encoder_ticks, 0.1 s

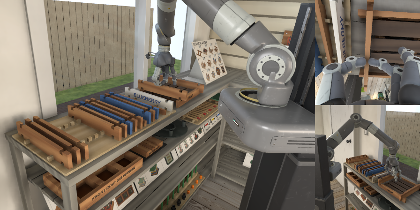R joints 26 50 -53 98 28 68 11, 313 -508 89, 0 1 -100, -59 -81 -1, 5, tips 0 -16 158, 30 94 176, 0 13 160, -30 95 176. Torso joints 791. Base. Camera 434 618 448, -9 -92 -39, -100 7 6
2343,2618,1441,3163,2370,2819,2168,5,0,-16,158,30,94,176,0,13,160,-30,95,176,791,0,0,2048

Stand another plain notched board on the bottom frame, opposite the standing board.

2345,2622,1445,3165,2377,2812,2167,0,0,-9,154,30,94,176,0,4,156,-30,95,176,791,0,0,2048
